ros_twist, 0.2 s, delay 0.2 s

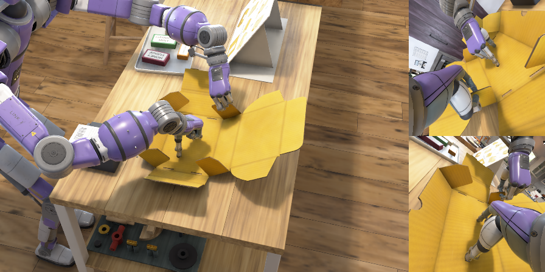R 588 -25 16, 6 -1 -100, 39 92 1, 56, tips 12 -3 125, 16 91 128, 6 45 63, -10 43 56. L 673 105 69, 36 4 -93, -13 99 -1, 0, tips 16 -38 106, 19 -52 109, 7 -44 63, -10 -43 56. Base. Camera 862 -976 1088, -16 67 -72, 97 24 1

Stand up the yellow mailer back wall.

right_twist: {linear: {x: 0.000, y: 0.000, z: 0.000}, angular: {x: 0.00, y: 0.00, z: 0.00}}
right_gripper: {position: 0.040}
right_thumb: {thumb_x: 0.000, thumb_y: 0.000, thumb_z: 0.000}
right_index: {index_x: 0.000, index_y: 0.000, index_z: 0.000}
right_middle: {middle_x: 0.000, middle_y: 0.000, middle_z: 0.000}
right_ring: {ring_x: 0.000, ring_y: 0.000, ring_z: 0.000}
left_twist: {linear: {x: -0.060, y: -0.002, z: -0.042}, angular: {x: -0.05, y: 0.21, z: -0.10}}
left_gripper: {position: 0.000}
left_thumb: {thumb_x: 0.000, thumb_y: 0.000, thumb_z: 0.000}
left_index: {index_x: 0.000, index_y: 0.000, index_z: 0.000}
left_middle: {middle_x: 0.000, middle_y: 0.000, middle_z: 0.000}
left_ring: {ring_x: 0.000, ring_y: 0.000, ring_z: 0.000}
cmd_vel: {linear: {x: 0.000, y: 0.000}, angular: {z: 0.00}}
